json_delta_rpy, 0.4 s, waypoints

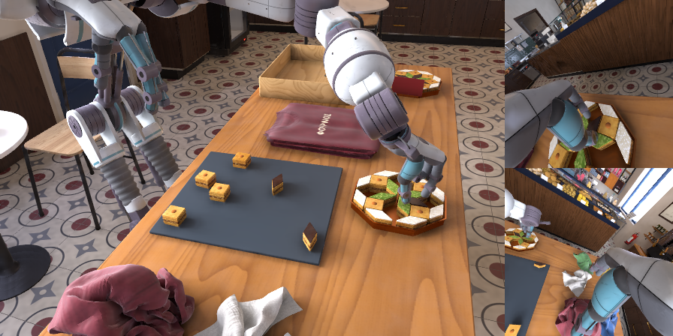R 573 -391 406, 0 0 -100, 100 0 0, 119, tips 21 -14 152, 30 130 154, 6 130 155. L 925 81 55, 0 0 -100, -50 -87 0, 18, tips 21 -31 153, 23 -85 155, 9 -54 89. Base. Camera 1122 -764 652, -53 65 -54, 79 61 -5

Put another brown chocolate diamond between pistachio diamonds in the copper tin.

{"right": {"position": {"x": 0.0, "y": 0.0, "z": 0.1}}, "left": {"position": {"x": -0.8, "y": -0.8, "z": 8.6}, "rotation": {"roll": -0.1, "pitch": -0.5, "yaw": 0.0}, "thumb": {"thumb_x": 0.0, "thumb_y": -0.2, "thumb_z": 0.0}, "index": {"index_x": -0.7, "index_y": 0.5, "index_z": -0.1}, "middle": {"middle_x": 0.0, "middle_y": -1.1, "middle_z": 3.6}}, "base": {"forward": -0.2, "left": -0.3, "turn_left": 0.0}}
